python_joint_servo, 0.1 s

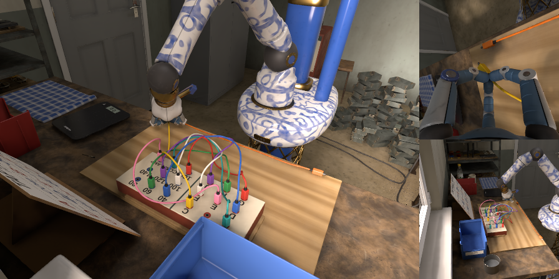R joints 28 36 13 103 -38 71 -32, 387 -231 65, -47 -36 -81, 62 52 -59, 3, tips 0 -9 130, 9 4 132, -9 4 132. Torso joints 575. Base. Camera 968 264 521, -71 -41 -58, -52 85 3
arm.servo_j([0.485, 0.634, 0.232, 1.804, -0.670, 1.234, -0.557])
arm.gripper.move(0.003)
arm.move_thumb(0.000, -0.009, 0.130)
arm.move_index(0.009, 0.004, 0.132)
arm.move_middle(-0.009, 0.004, 0.132)
torso.move(0.575)
base.move(0.000, 0.000, 0.000)

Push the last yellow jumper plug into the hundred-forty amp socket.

arm.servo_j([0.510, 0.531, 0.289, 1.778, -0.629, 1.279, -0.734])
arm.gripper.move(0.000)
arm.move_thumb(0.000, -0.006, 0.129)
arm.move_index(0.001, 0.001, 0.127)
arm.move_middle(-0.001, 0.001, 0.127)
